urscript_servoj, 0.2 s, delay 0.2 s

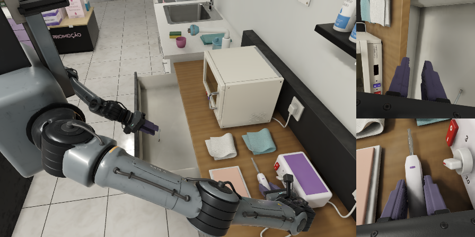R joints 67 56 -114 45 0 60 -118, 580 -477 880, 39 71 -59, 88 -48 0, 29. L joints 29 45 -83 129 15 -53 133, 385 17 932, 64 -47 -60, -48 36 -80, 23. Torso joints 471. Base. Camera 46 -665 1700, 42 60 -68, 80 -60 -4
servoj([1.1725, 0.9795, -1.9923, 0.7822, 0.0033, 1.0546, -2.0597]) # right
rq_move(175) # right
servoj([0.5048, 0.7915, -1.4474, 2.2562, 0.2645, -0.9282, 2.3248]) # left
rq_move(193) # left
set_torso([0.471])
set_base([0.000, 0.000, 0.0000])

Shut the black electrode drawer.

servoj([1.1658, 0.9802, -1.9876, 0.7814, 0.0072, 1.0539, -2.0601]) # right
rq_move(130) # right
servoj([0.3727, 1.0594, -1.4839, 2.3303, 0.4515, -0.7333, 2.2411]) # left
rq_move(201) # left
set_base([0.000, 0.000, -0.0002])
